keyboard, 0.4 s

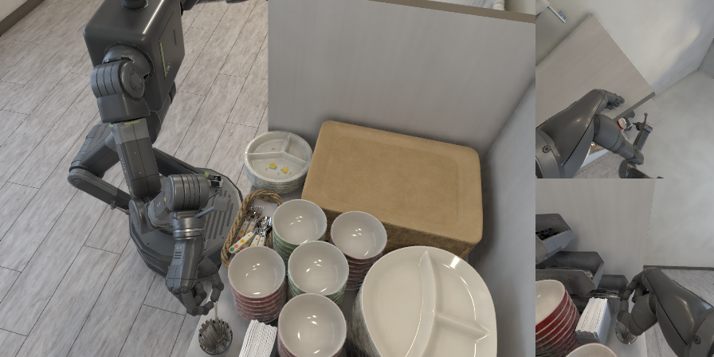R -102 746 283, 48 78 -41, -49 -15 -86, 0, tips 18 37 107, 19 53 108, 7 43 71, -10 40 63, -22 39 57. L -15 541 1017, -49 -6 -87, -87 4 49, 96, tips 15 12 123, 21 -106 124, 4 -106 125, -13 -107 122, -28 -104 102. Camera 983, 0 78 62, 100 0 0

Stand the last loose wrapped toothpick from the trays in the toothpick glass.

R> a8 f37 s9 i3 e5 l4
